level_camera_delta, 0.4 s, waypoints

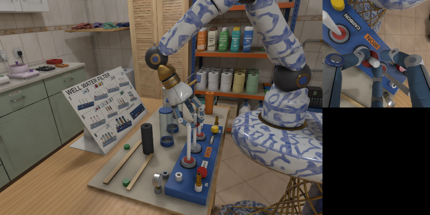R 108 335 625, 51 85 -11, -9 -7 -99, 22, tips 0 -21 147, 14 8 145, -16 13 146. Base. Camera 1308, -2 41 91, 100 4 0

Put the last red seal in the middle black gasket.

R498555500499502492485t500504498i500500500m503495498 B500500500
